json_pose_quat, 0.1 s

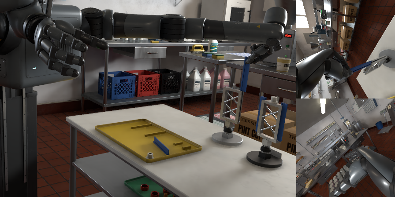R 511 -280 447, 91 32 -27, 32 -95 -4, 96, tips 17 -13 122, 29 106 123, 6 107 125, -18 107 121. L 559 622 358, -73 12 -67, -31 -94 17, 0, tips 25 -38 124, 24 -54 123, 6 -33 78, -12 -33 68. Base. Camera 940 -792 528, -49 84 -25, 85 52 7
{"right": {"position": [0.511, -0.280, 0.447], "rotation": [0.112, -0.787, -0.118, -0.595], "gripper": 0.096, "thumb": [0.017, -0.013, 0.122], "index": [0.029, 0.106, 0.123], "middle": [0.006, 0.107, 0.125], "ring": [-0.018, 0.107, 0.121]}, "left": {"position": [0.559, 0.622, 0.358], "rotation": [0.015, 0.897, -0.178, -0.404], "gripper": 0.000, "thumb": [0.025, -0.038, 0.124], "index": [0.024, -0.054, 0.123], "middle": [0.006, -0.033, 0.078], "ring": [-0.012, -0.033, 0.068]}, "base": [0.000, 0.000, 0.000]}

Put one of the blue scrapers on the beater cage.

{"right": {"position": [0.511, -0.280, 0.448]}, "left": {"position": [0.560, 0.622, 0.352], "rotation": [0.014, 0.897, -0.179, -0.404], "thumb": [0.026, -0.045, 0.122], "index": [0.023, -0.049, 0.120], "ring": [-0.013, -0.033, 0.068]}}
